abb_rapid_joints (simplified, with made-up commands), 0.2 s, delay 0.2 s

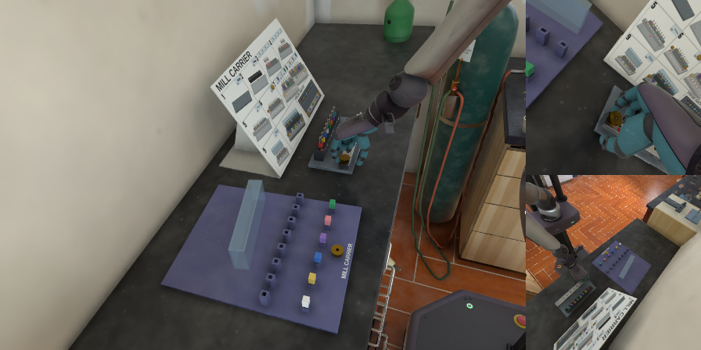R joints 55 48 39 119 29 -14 -67, 499 -107 46, 0 0 -100, 100 5 0, 24, tips 15 21 124, 16 77 126, 6 43 74, -10 40 66, -22 39 59. Torso joints 748. Base. Camera 340 592 673, 38 -63 -68, -90 -41 -13
MoveAbsJ [55.3,47.9,39.3,119.4,28.9,-13.6,-67.3], v10, fine, tool0;
g_MoveTo 24.1;
Set_thumb [14.9,21.2,124.5];
Set_index [16.0,77.3,126.1];
Set_middle [6.4,43.4,74.2];
Set_ring [-10.1,40.1,65.9];
Set_little [-21.5,39.4,59.4];
Set_torso [747.5];
Set_base [0.0,0.0,0.0];

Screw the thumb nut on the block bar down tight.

MoveAbsJ [60.3,48.2,39.9,119.6,25.8,-11.8,-67.9], v100, fine, tool0;
g_MoveTo 23.3;
Set_thumb [14.9,20.4,124.4];
Set_index [13.6,74.9,125.7];
Set_middle [6.4,43.4,74.3];
Set_ring [-10.2,40.1,66.1];
Set_little [-20.9,39.6,58.7];
Set_base [0.1,-0.3,-0.1];
